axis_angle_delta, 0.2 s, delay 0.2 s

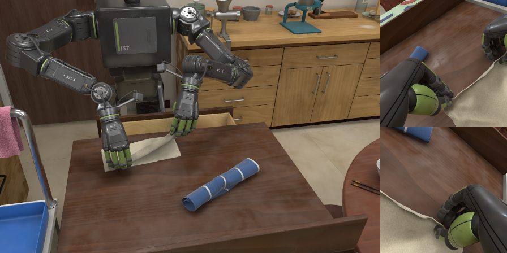R 567 -81 813, -1 10 -100, 99 13 0, 13, tips 15 34 123, 21 62 125, 4 62 125, -12 60 122, -28 62 109. L 529 80 882, -4 -25 -97, -98 18 -1, 0, tips 14 -40 125, 22 -47 125, 4 -48 126, -12 -47 122, -28 -49 109. Base. Camera 1435 -62 1496, -82 18 -54, 20 98 1

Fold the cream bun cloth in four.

right position: 0.0 -1.7 0.1; rotation: -0.50 0.85 0.15 0.1; gripper: 1.8; thumb: 0.0 -0.4 0.1; index: 0.0 0.1 0.1; middle: 0.0 0.2 0.0; ring: 0.0 0.4 0.0; little: 0.0 0.4 0.0
left position: 0.0 0.0 0.0; thumb: 0.2 -1.3 -0.4; index: -0.1 0.6 -0.2; middle: 0.1 0.4 -0.2; ring: 0.0 -0.1 0.0; little: 0.0 0.0 0.0
base: 0.0 0.0 0.0
